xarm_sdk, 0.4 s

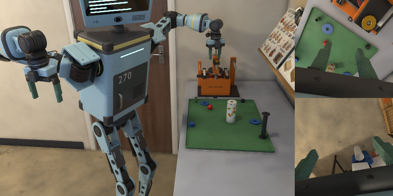R 126 -498 1234, 0 1 -100, 97 26 1, 110. L 249 637 1095, -1 0 -100, 65 76 0, 48. Base. Camera 1004 -939 1627, -59 68 -43, 77 63 -7
right.set_servo_cartesian([125.9, -498.0, 1234.0, 179.7, -0.4, 104.9])
right.set_gripper_position(850)
left.set_servo_cartesian([248.5, 636.5, 1094.6, -179.8, -0.6, 139.5])
left.set_gripper_position(372)
base.move(0.0, 0.0, 0.0)

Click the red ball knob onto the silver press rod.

right.set_servo_cartesian([125.9, -498.0, 1234.1, 179.6, -0.3, 104.9])
left.set_servo_cartesian([277.6, 565.7, 1022.5, -179.8, -0.7, 155.4])
base.move(0.1, -0.1, 0.0)
